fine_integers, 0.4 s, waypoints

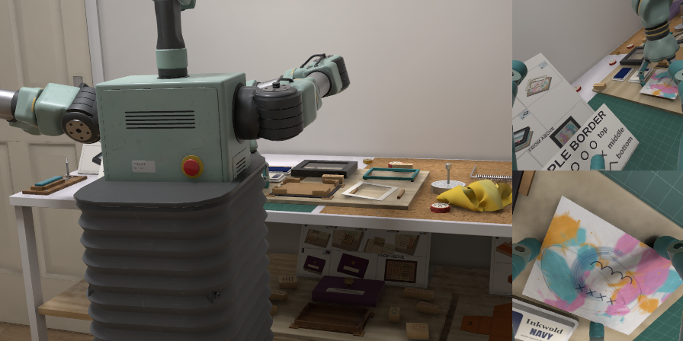R 482 -3 831, 0 0 -100, 12 99 0, 123, tips 0 -69 147, 61 34 147, -62 34 147. L 434 317 1028, 65 -75 -10, -74 -66 11, 142, tips 0 82 147, 71 -41 147, -71 -41 147. Base. Camera -1410 -550 1313, 94 25 -22, 25 -97 -5
48238,-266,83115,-1898,-31333,8,12306,0,-6858,14728,6090,3365,14737,-6154,3425,14733,43394,31685,102833,18231,-7086,15660,14210,0,8201,14657,7108,-4106,14653,-7109,-4103,14653,0,0,0

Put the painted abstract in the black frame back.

47365,-13969,86014,-1897,-31337,13,10853,0,-6717,14746,5498,3264,14835,-5644,3321,14833,43370,31648,102865,18228,-7080,15661,14210,0,8202,14656,7110,-4107,14652,-7110,-4105,14652,10,14,2
